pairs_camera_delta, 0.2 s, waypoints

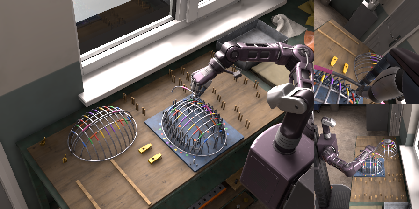R 149 -35 1489, -23 75 62, -85 16 -51, 0, tips 12 32 105, 14 45 106, 5 37 56, -8 34 50, -18 34 45. Base. Camera 1269, 3 -68 -73

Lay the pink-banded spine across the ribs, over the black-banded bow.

position x=+4 y=+35 z=+28 rotation rx=-0.3 ry=-1.5 rz=-2.0 thumb thumb_x=+2 thumb_y=+10 thumb_z=-3 index index_x=+1 index_y=-7 index_z=-3 middle middle_x=+0 middle_y=+0 middle_z=+1 ring ring_x=-1 ring_y=+1 ring_z=-1 little little_x=+0 little_y=+0 little_z=+0 | base forward=+0 left=+0 turn_left=+0.0
